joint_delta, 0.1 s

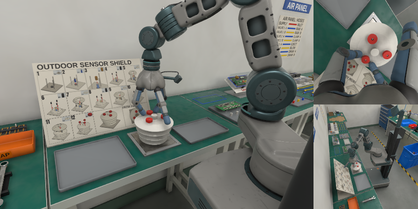R joints 26 -71 16 110 0 54 -55, 464 184 111, 0 0 -100, -18 98 0, 34, tips 0 -26 157, 119 0 142, 0 26 157, -121 0 141. Torso joints 538. Base. Camera -136 396 411, 85 -34 -40, -35 -94 5

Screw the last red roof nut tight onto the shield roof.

R500500500500499499500499t500500500i505500496m500500500r498500497 B500500500
